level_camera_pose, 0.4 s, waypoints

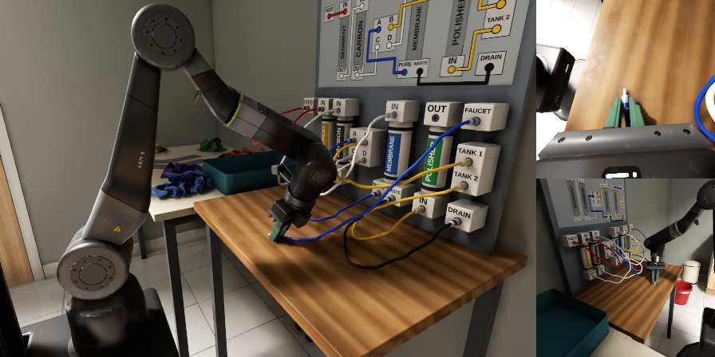R 19 354 692, -36 87 34, 69 0 72, 12. Base. Camera 1171, 0 29 96, 100 1 0
R505589423464587534569500572012 B500500500

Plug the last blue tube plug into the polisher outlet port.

R501573419468586539577499564000 B501500501
